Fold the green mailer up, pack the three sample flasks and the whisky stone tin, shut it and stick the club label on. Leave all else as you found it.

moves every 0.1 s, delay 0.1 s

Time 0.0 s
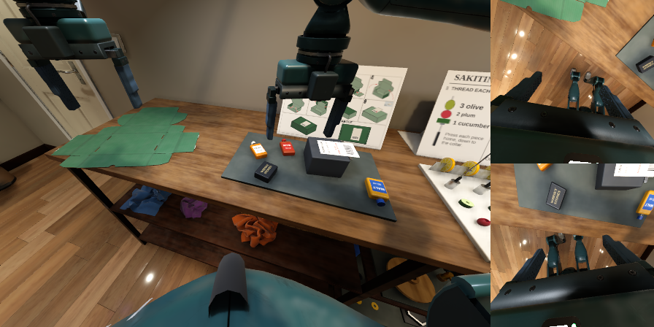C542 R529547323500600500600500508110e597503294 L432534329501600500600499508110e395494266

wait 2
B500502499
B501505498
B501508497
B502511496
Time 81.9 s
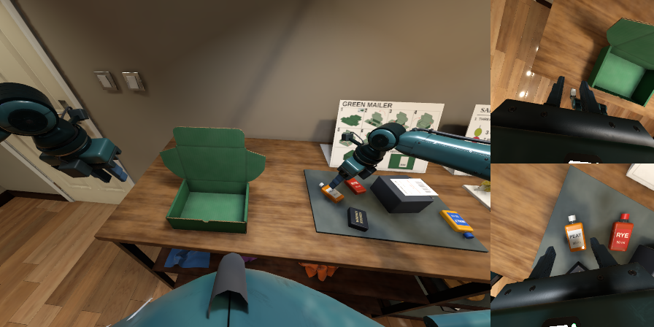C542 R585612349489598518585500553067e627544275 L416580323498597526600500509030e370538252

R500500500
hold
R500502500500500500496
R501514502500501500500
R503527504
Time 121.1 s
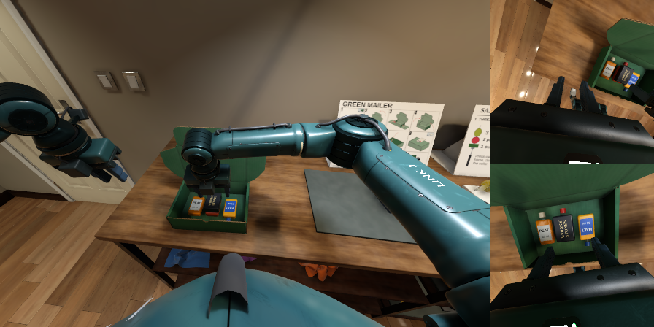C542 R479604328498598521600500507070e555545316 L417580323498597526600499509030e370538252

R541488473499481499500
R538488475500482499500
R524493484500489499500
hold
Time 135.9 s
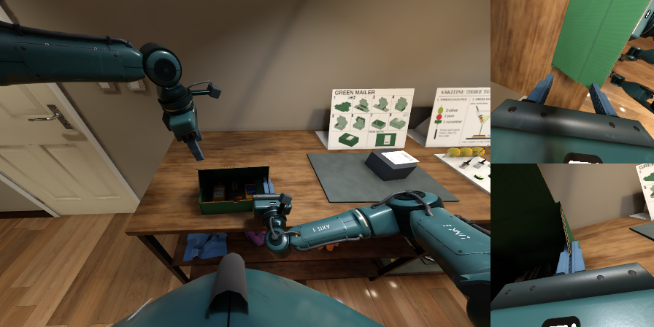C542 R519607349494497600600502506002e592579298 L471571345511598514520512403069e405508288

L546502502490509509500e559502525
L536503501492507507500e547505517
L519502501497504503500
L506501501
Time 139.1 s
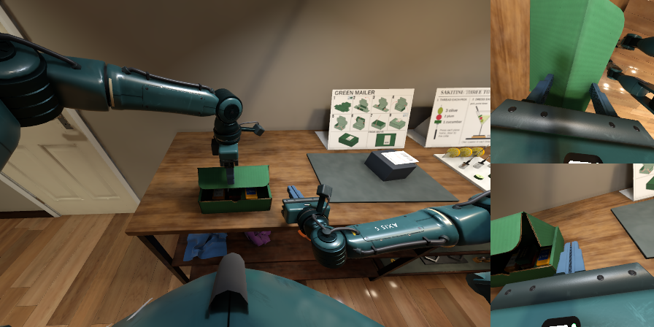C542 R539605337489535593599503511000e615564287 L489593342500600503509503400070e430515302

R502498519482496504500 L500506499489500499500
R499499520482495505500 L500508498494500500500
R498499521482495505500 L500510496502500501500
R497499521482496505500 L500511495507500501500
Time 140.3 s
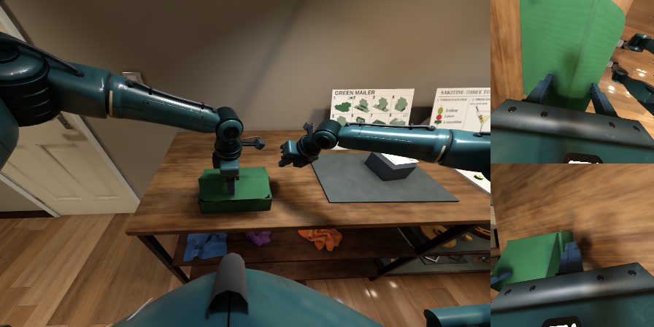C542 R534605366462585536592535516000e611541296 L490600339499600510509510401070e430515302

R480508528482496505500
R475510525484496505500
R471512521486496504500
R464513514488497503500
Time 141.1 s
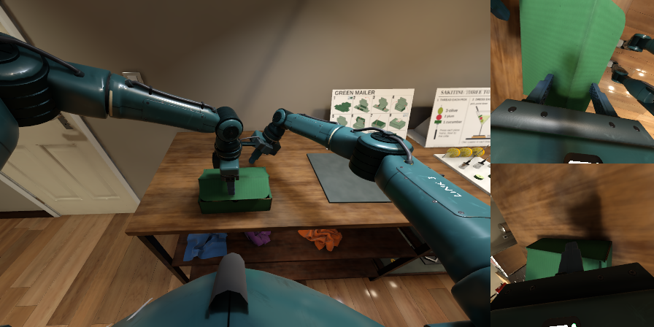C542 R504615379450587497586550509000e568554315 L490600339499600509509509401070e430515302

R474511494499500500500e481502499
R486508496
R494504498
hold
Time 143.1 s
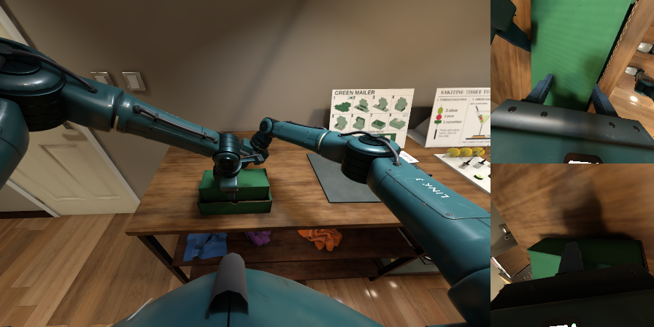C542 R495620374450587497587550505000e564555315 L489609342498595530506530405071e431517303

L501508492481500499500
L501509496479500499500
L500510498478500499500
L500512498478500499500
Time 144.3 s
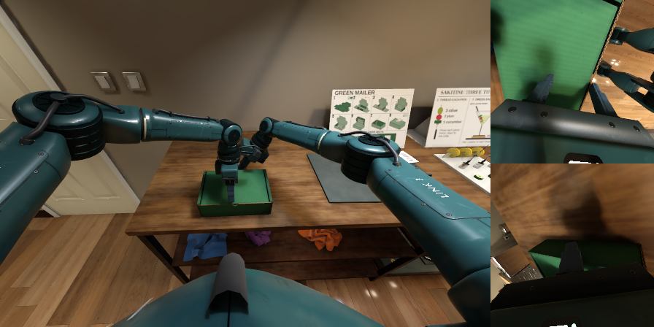C542 R496619374450587497587550505000e564555315 L489613339501599484506484402070e433533306

R528465503503497496500 L486470500502490499460e479478492
R530472492506495491500 L479480500504486498465e471483490
R531479487507493488500 L475487501505484498500e469485488
R530484484507492488500 L474489501505483498500e472487488
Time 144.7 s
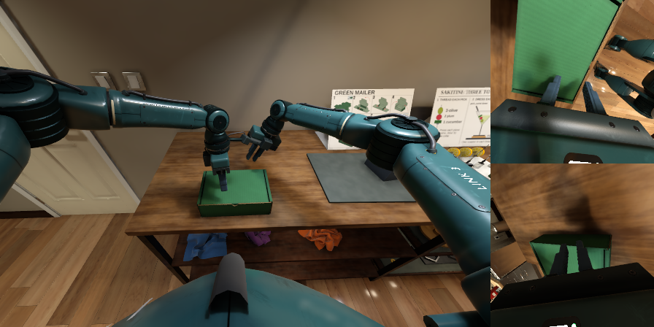C542 R508605374459591500590541513022e574546315 L482602340505599489523488403038e424524303

R530486483507492488500 L475489500504483498500e472488486
R531485482507492487500 L476489500504484498500e474488485
R530485482507492487500 L475490500505484498500
R529485483507492487500 L475490500505484498500
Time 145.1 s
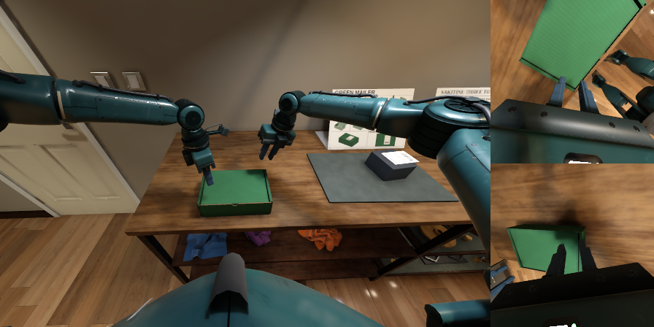C542 R522598366476597507594521528026e586536311 L471597340510599498546494412026e412519297

R529486483507493487500 L475490500505484499500
R526487485506493489500 L475489501504484499500
R517492490504495493500 L477490501504484498500
R507496496 L478491500504486499500
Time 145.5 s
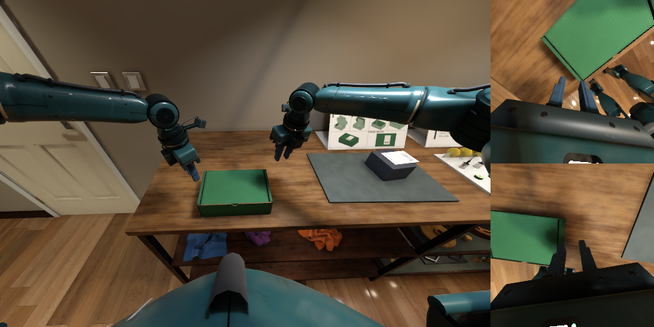C542 R533592360491598515592502539026e596529306 L460592340512599508567498425026e401515289

R502500499500500499500 L485495500503491500500e491493489
R500500500 L494498501501496500500
hold
hold
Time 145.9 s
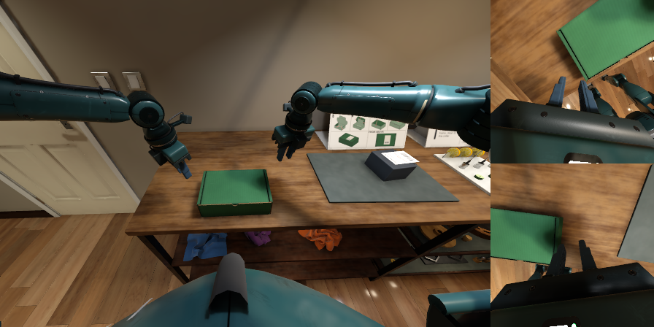C542 R534592359493598516592500540026e597528305 L454591340511599513575500434026e397513284

L500500499500500500500
hold
L500500500
B500499500
B500497500
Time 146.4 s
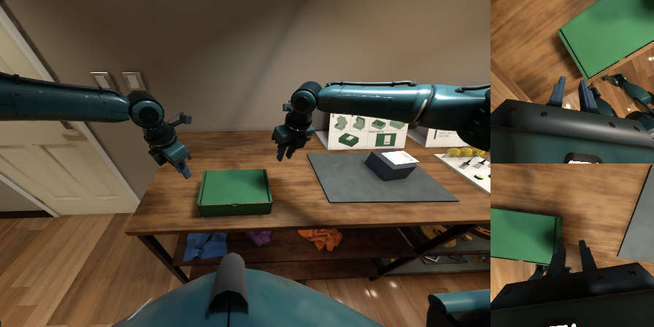C542 R534592359493598516592500540026e597528305 L454591339511599513575500434026e397513284

B500494500
B500492500
B501490499
B501487499
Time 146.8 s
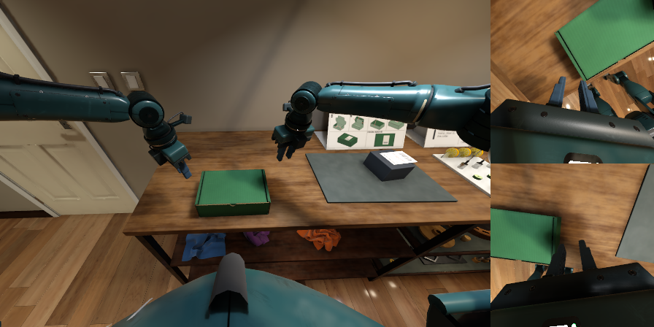C542 R534592359493598516592500540026e597528305 L454591339511599513575500434026e397513284

B501485500
B500483500
B500481499
R500500500 B501479499
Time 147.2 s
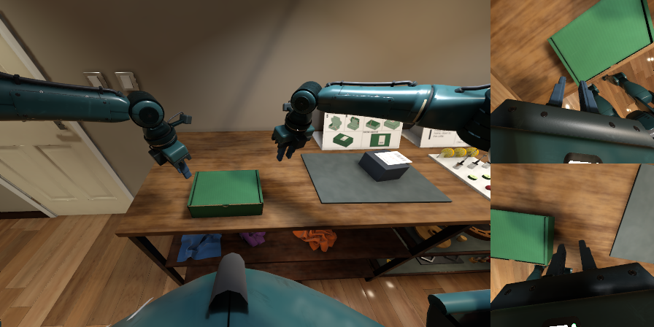C542 R534592359493598516592500540026e597528305 L454591339511599513575500434026e397513284

B501478499
B501476499
B501474499
B501472499
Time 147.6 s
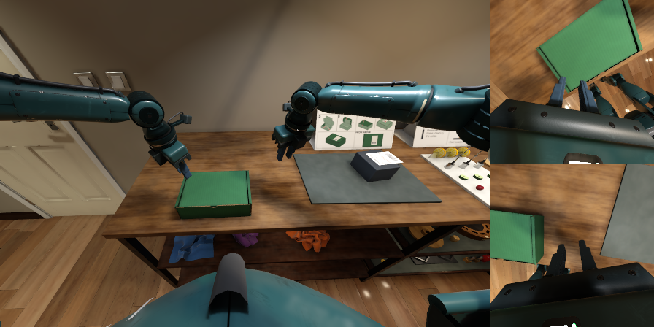C542 R534592359493598516592500540026e597528305 L455591339511599513575500434026e397513284

B501470499
B501468499
B501467499
B501466498
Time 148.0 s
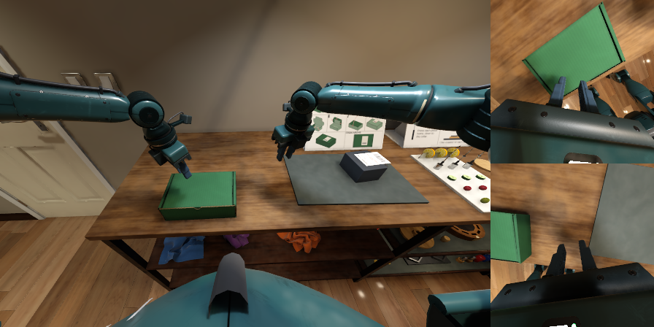C542 R534592359493598516592500540026e597528305 L455591339511599513575500434026e397513284

B501465498
B501464499
B502463499
B502462498
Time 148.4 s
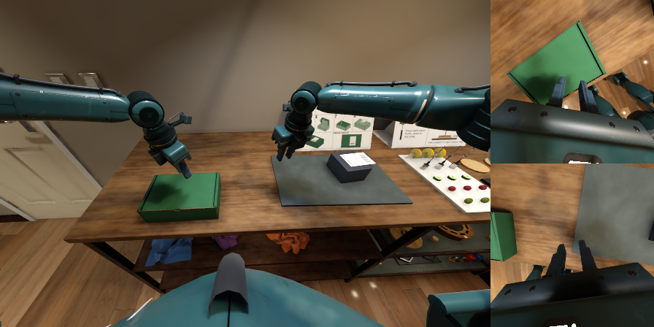C542 R534592359493598516592500540026e597528305 L454591339511599513575500434026e397513284

B501462498
B501461499
B501461499
B501460498
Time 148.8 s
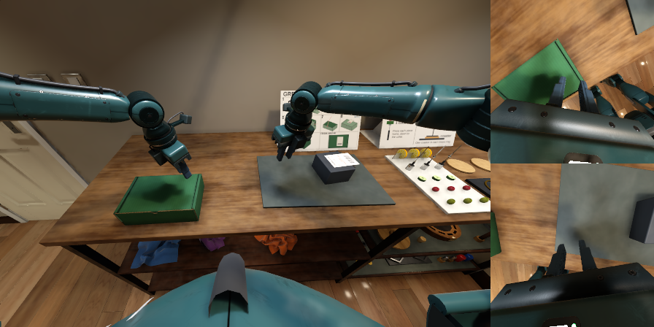C542 R534592359493598516592500540026e597528305 L454591339511599513575500434026e397513284

B502460498
B502460499
B501460499
B501460498
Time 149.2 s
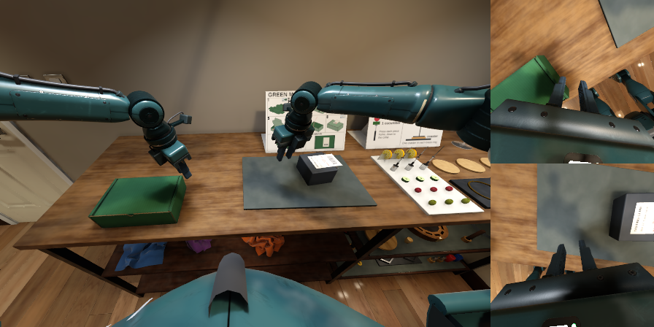C542 R534592359493598516592500540026e597528305 L454591339511599513575500434026e396513284

B501461498
B502462499
B502462499
B501463498
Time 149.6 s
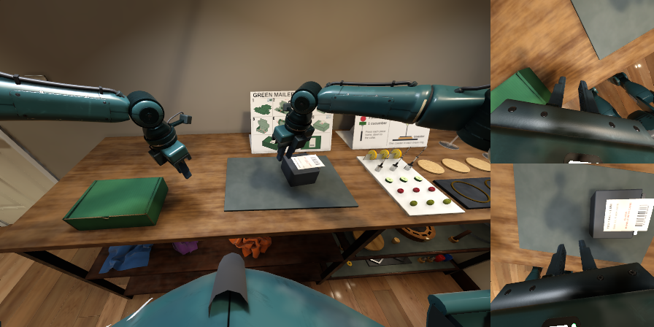C542 R534592359493598516592500540026e597528305 L454591339511599513575500434026e396513284

B501464498
B501465499
B501466499
B501467499
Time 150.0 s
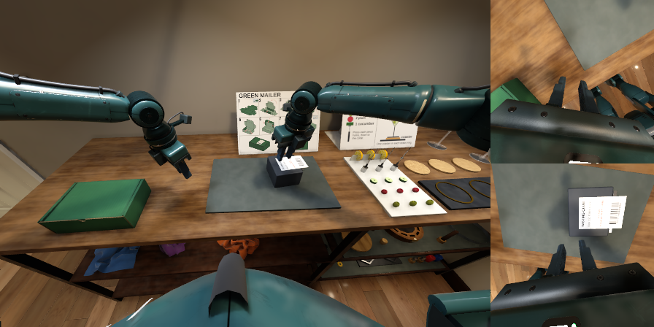C542 R534592359493598516592500540026e597528305 L454591339511599513575500434026e397513284

B501468499
B501470499
B501472499
B501473499
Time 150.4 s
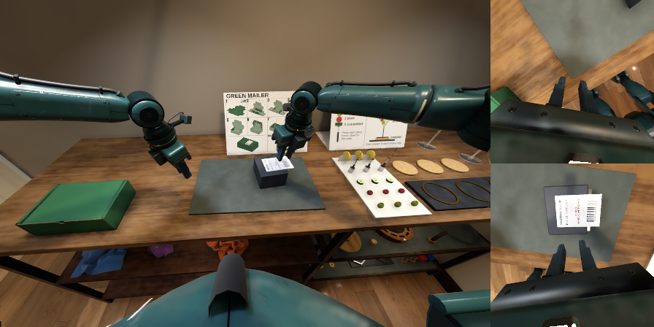C542 R534592359493598516592500540026e597528305 L454591339511599513575500434026e396513284

B501475499
B501477499
B501479499
B501481499
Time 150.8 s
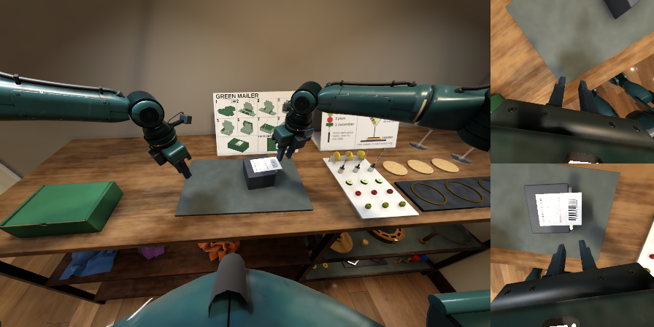C542 R534592359493598516592500540026e598528305 L454591339511599513575500434026e398513284

B500483499
B500485499
B501487500
B501490500
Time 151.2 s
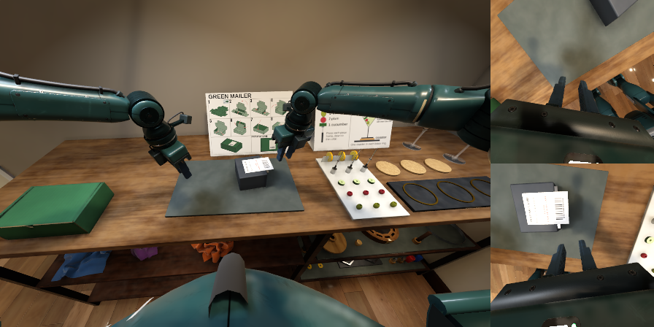C542 R534592359493598516592500540026e597528305 L454591339511599513575500434026e397513284

B500492500
B500494499
B500496500
hold
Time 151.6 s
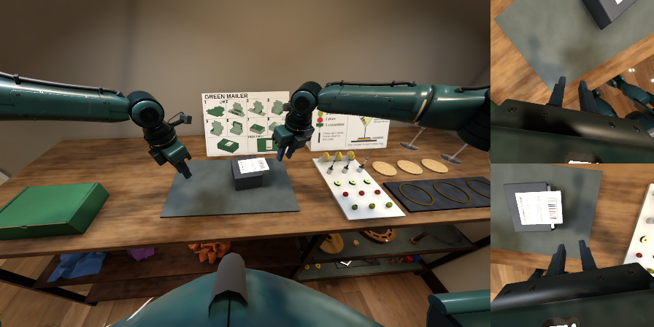C542 R534592359493598516592500540026e597528305 L454591339511599513575500434026e397513284

hold
hold
hold
hold
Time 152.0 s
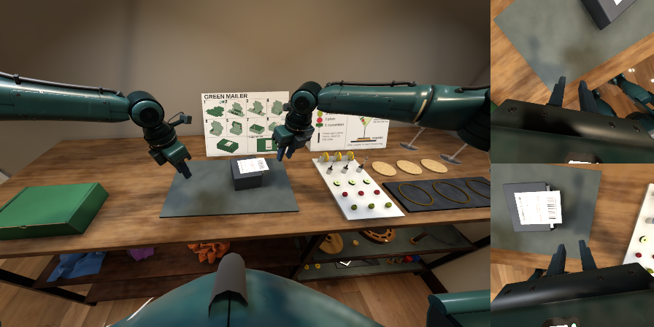C542 R534592359493598516592500540026e597528305 L455591339511599513575500434026e397513284

R500500502505494500500
R499500503511488499500
R500500504513486499500
R500499504513486499500
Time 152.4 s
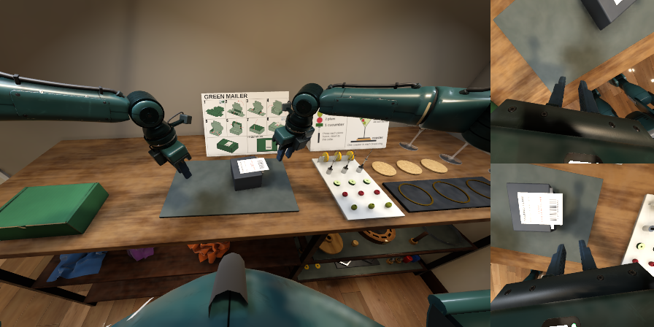C542 R534592360492597523588496548026e599528304 L454591339511599513575500434026e397513284

R500500504513486499500
R499500504513486499500
R499500504512486499500
R500500504512486499500
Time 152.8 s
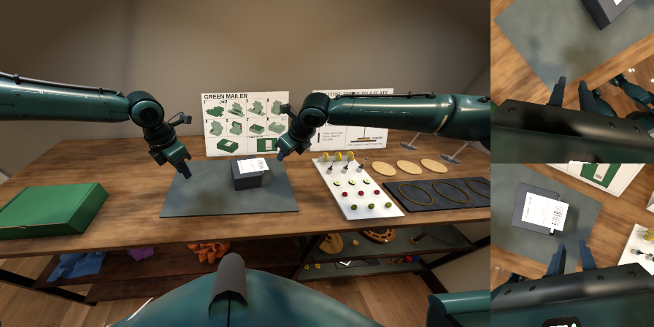C542 R534592361486591539576484564026e604529300 L454591339511599513575500434026e397513284

R500500504513486500500
R500500504513486500500e511503491
R500500504513486499500
R499499504513487499500
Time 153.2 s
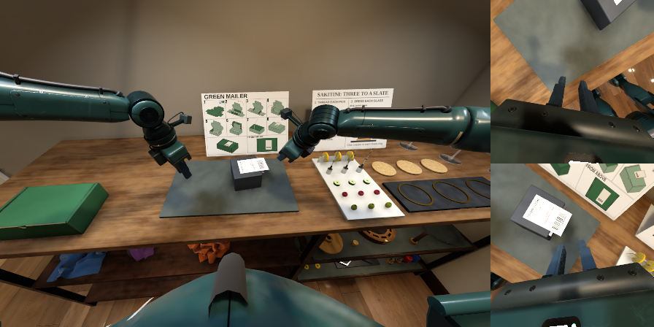C542 R533592363477582552560470574026e609531297 L454591339511599513575500434026e397513284

R500500504512487499500
R500500504512486499500
R500500504513486499500
R499500504513486499500
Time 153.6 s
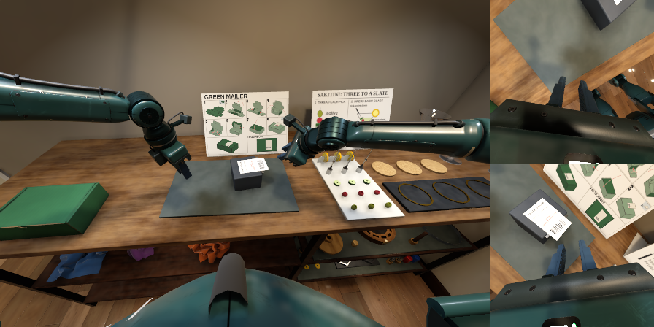C542 R533592365466572561544455578026e614534293 L454591339511599513575500434026e397513284

R499499504512486499500
R500500504512486499500
R500500504513486499500
R500500504513486500500
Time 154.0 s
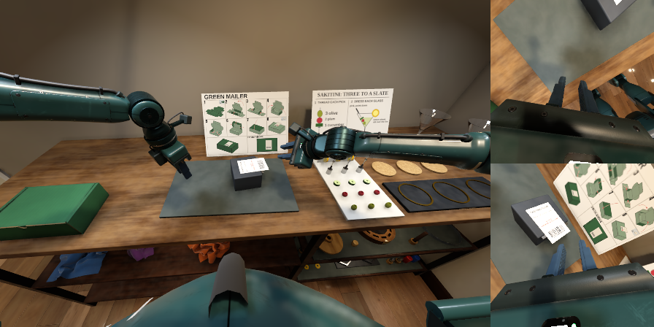C542 R533592367453560565526439575026e617537289 L454591339511599513575500434026e397513284

R500500505513486500500
R500499505512486499500
R500500504512486499500
R499499504513486499500
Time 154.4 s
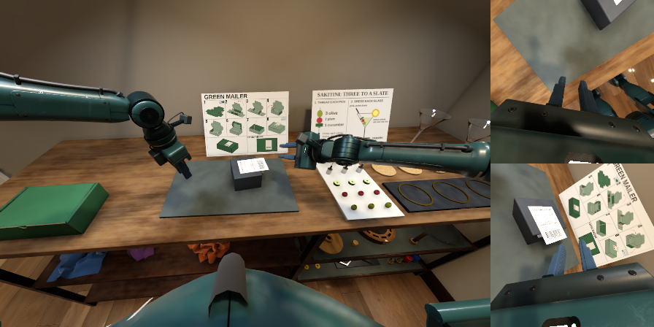C542 R533592368440548564510426566026e619539287 L454591339511599513575500434026e397513284

R499500504513487499500
R499499504513486499500
R500500504512486499500
R500499505512486499500
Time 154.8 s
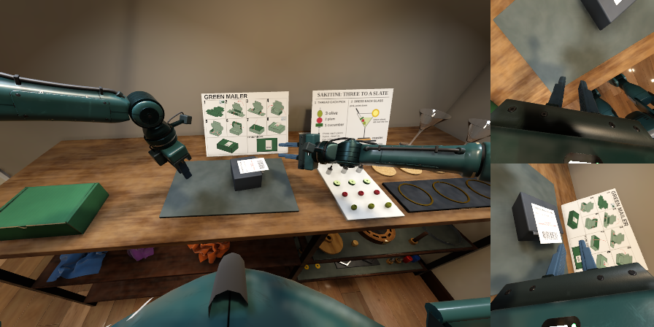C542 R532592370427537558496414551026e618539288 L454591339511599513575500434026e397513284

R499500504513486499500
R499500504513486499500
R499499504512486500500
R500500504512486499500
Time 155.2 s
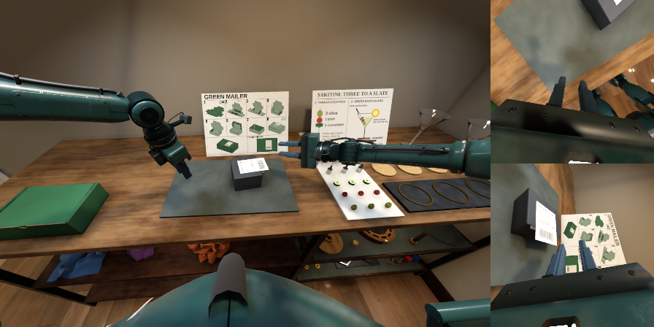C542 R532591372416528547486406531026e615540292 L454591339511599513575500434026e397513284

R499500505513487499500
R499500504513487499500
R499500504512487499500
R499499504510488499500
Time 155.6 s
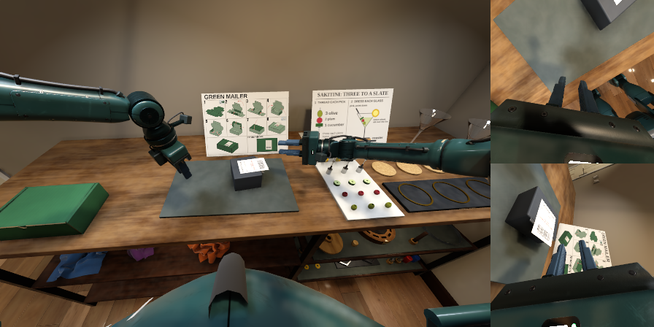C542 R532591374408521533480402509026e611543296 L454591339511599513575500434026e397513284

R500500502507492500500
R500500501
R500499501501499500500
hold
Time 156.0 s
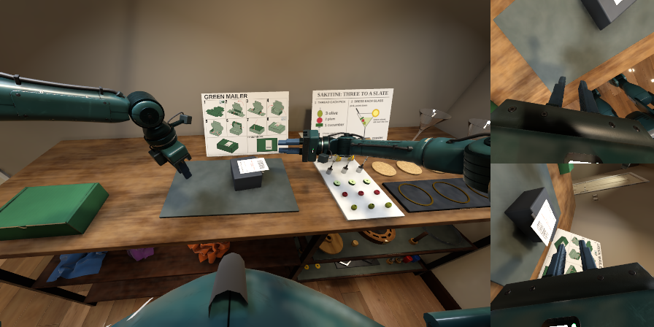C542 R532591375405519523480402496026e607545299 L454591339511599513575500434026e397513284

hold
hold
R497518499
R494535498
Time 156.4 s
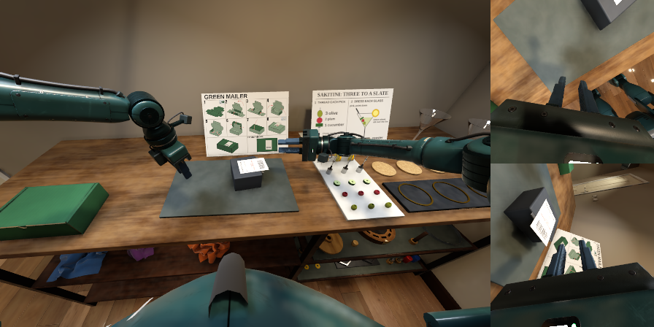C542 R532592375405519523480402495026e606545300 L454591339511599513575500434026e397513284

R493542497
R493539498500499500500
R487530500
R482519503
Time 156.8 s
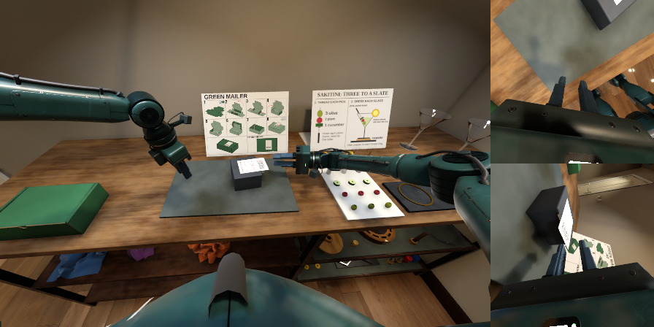C542 R528609374404519522480402495026e601556302 L454591339511599513575500434026e397513284

R479510504
R480505504
R488502503
R496500501
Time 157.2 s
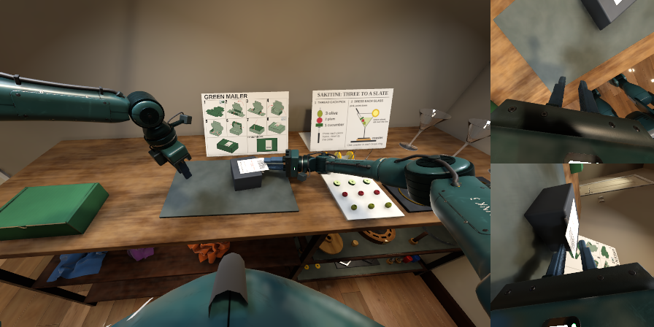C542 R520613375404519522480402495026e595561305 L454591339511599513575500434026e397513284

hold
R500500500500500500474
R500500500
hold
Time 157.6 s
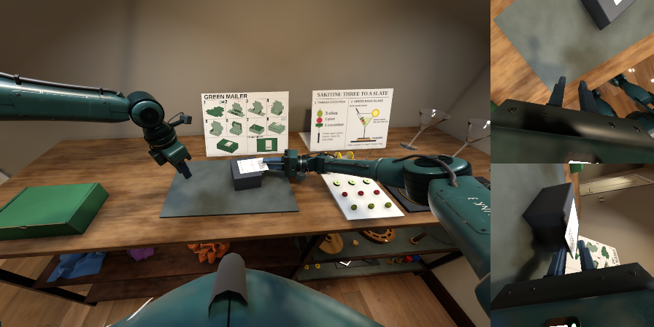C542 R519613375404519522480402495019e594561305 L454591339511599513575500434026e397513284

hold
hold
hold
R502504501
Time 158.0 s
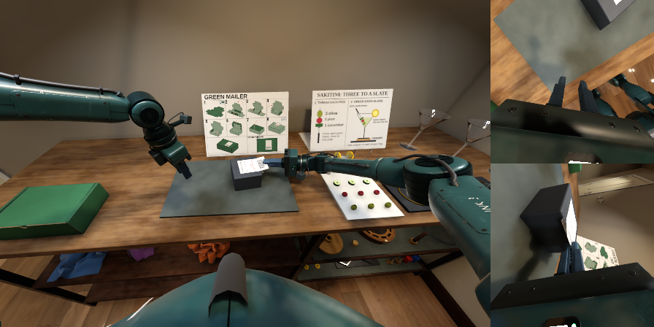C542 R519612376404518522481402495000e594561305 L454591340511599513575500434026e397513284

R510500502
R519496504e506492498
R524487502e512486497
R520477498e517482494
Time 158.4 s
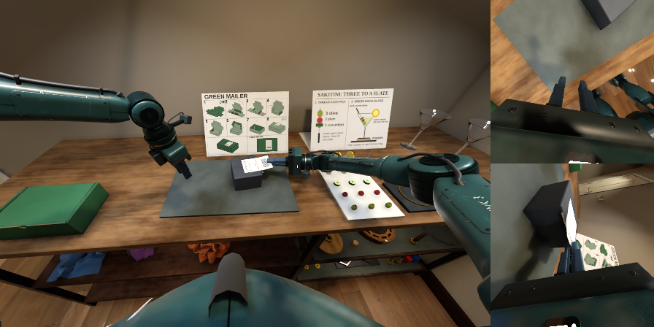C542 R525611376404519522480402495000e595559305 L454591339511599513575500434026e397513284

R516469494500501500500e523478490
R514465492500503500500e526473486
R511466491500508499500
R508470492499513499500
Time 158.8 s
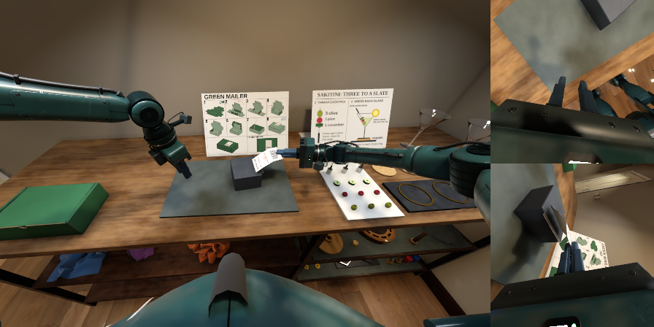C542 R532596373406519528479402497000e609547298 L454591339511599513575500434026e397513284

R504477494499516499500
R502483496499517499500
R501487497499518499500
R500490497499518499500
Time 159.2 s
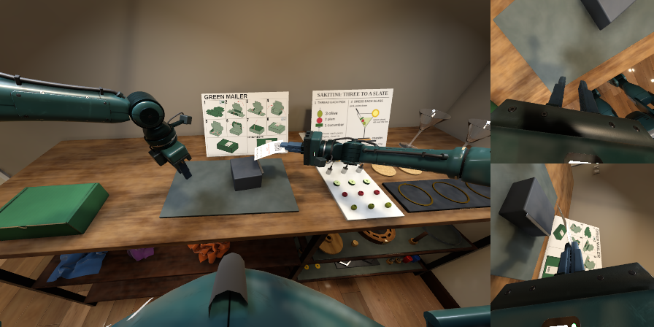C542 R533588371415521548477403503000e617544290 L454591339511599513575500434026e397513284

R500492498499516498500
R499494498499514498500
R499496497499513499500
R500496498499514499500
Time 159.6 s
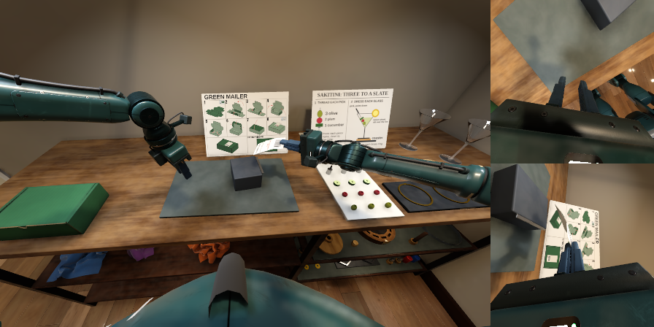C542 R532584370429524566477403510000e622552282 L454591339511599513575500434026e397513284

R501495499499516498500
R501495499499518499500
R500496498500519499500
R500499498500518499500
